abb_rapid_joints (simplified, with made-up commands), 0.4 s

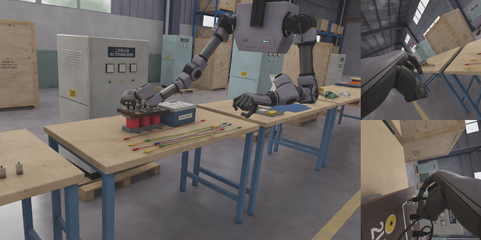R joints 24 18 36 -56 -67 65, 452 -618 161, -45 -55 -71, 55 -79 26, 1, tips 13 34 109, 21 54 110, 5 45 63, -12 43 55, -28 40 51. L joints -3 13 112 63 -51 -45, 510 172 283, 42 -43 -80, -61 52 -60, 10, tips 16 -29 108, 22 -63 109, 5 -44 74, -11 -40 66, -27 -38 59. Torso joints 710. Base. Camera 1579 744 552, -74 -62 -26, -65 76 7
T_ROB_R: MoveAbsJ [24.2,17.6,36.1,-55.8,-67.3,65.3], v10, fine, tool0;
T_ROB_R: g_MoveTo 0.7;
T_ROB_R: Set_thumb [12.8,33.8,109.1];
T_ROB_R: Set_index [21.5,54.1,110.4];
T_ROB_R: Set_middle [5.0,45.0,62.9];
T_ROB_R: Set_ring [-11.8,43.5,55.3];
T_ROB_R: Set_little [-27.8,40.5,50.7];
T_ROB_L: MoveAbsJ [-2.8,13.3,112.5,62.9,-50.9,-45.2], v10, fine, tool0;
T_ROB_L: g_MoveTo 9.6;
T_ROB_L: Set_thumb [15.5,-28.9,108.3];
T_ROB_L: Set_index [22.4,-63.4,109.5];
T_ROB_L: Set_middle [5.0,-43.6,74.3];
T_ROB_L: Set_ring [-11.3,-40.4,66.0];
T_ROB_L: Set_little [-27.1,-37.7,59.4];
Set_torso [710.5];
Set_base [0.0,0.0,0.0];

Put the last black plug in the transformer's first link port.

T_ROB_R: MoveAbsJ [18.5,19.7,47.8,-44.5,-65.3,66.8], v150, fine, tool0;
T_ROB_R: g_MoveTo 0.0;
T_ROB_R: Set_thumb [17.6,49.9,101.0];
T_ROB_R: Set_index [20.5,39.2,100.5];
T_ROB_R: Set_middle [5.0,44.9,63.0];
T_ROB_R: Set_ring [-11.8,43.6,55.3];
T_ROB_R: Set_little [-27.6,40.6,50.7];
T_ROB_L: MoveAbsJ [-2.8,13.3,112.5,62.9,-50.9,-45.1], v10, fine, tool0;
T_ROB_L: Set_thumb [15.6,-28.9,108.3];
T_ROB_L: Set_index [22.5,-63.4,109.4];
T_ROB_L: Set_middle [5.0,-43.6,74.9];
T_ROB_L: Set_ring [-11.3,-40.3,66.3];
T_ROB_L: Set_little [-27.0,-37.8,58.7];
